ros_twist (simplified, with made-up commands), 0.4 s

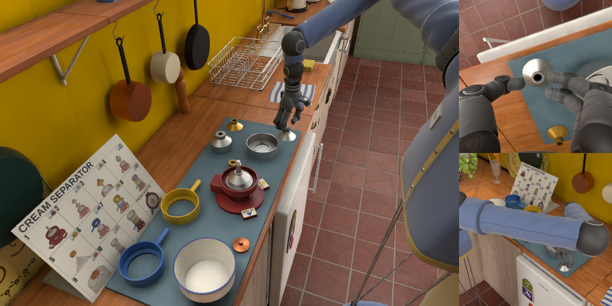R 545 -490 979, 0 0 -100, 42 91 0, 36, tips 0 -30 159, 15 29 160, -15 29 160. Base. Camera 382 686 1819, 27 -72 -64, -95 -31 -5

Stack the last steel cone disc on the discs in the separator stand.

twist: {linear: {x: 0.015, y: 0.009, z: -0.054}, angular: {x: 0.00, y: 0.00, z: 0.00}}
gripper: {position: 0.023}
thumb: {thumb_x: 0.000, thumb_y: 0.007, thumb_z: 0.000}
index: {index_x: 0.000, index_y: -0.014, index_z: 0.000}
middle: {middle_x: 0.000, middle_y: -0.015, middle_z: 0.000}
cmd_vel: {linear: {x: 0.000, y: 0.000}, angular: {z: 0.000}}
